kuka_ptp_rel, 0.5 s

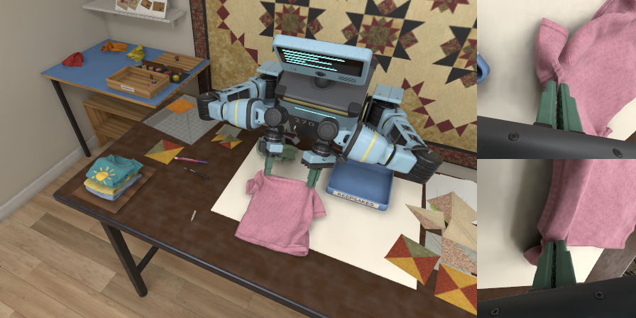R joints 125 28 -78 116 -105 96 -41, 500 -67 82, 42 7 -91, 71 59 37, 2. L joints 126 31 -78 119 -103 99 137, 490 98 83, 39 -1 -92, 72 -62 32, 4. Torso joints 348. Base. Camera 1274 224 900, -65 -35 -68, -46 89 -1

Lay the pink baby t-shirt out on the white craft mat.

R: PTP_REL {A1 -3.13, A2 -0.32, A3 -0.58, A4 5.31, A5 0.39, A6 1.21, A7 12.13}
R: GRIP(0.0)
L: PTP_REL {A1 -3.23, A2 1.63, A3 0.05, A4 6.10, A5 1.25, A6 0.80, A7 11.11}
L: GRIP(6.6)
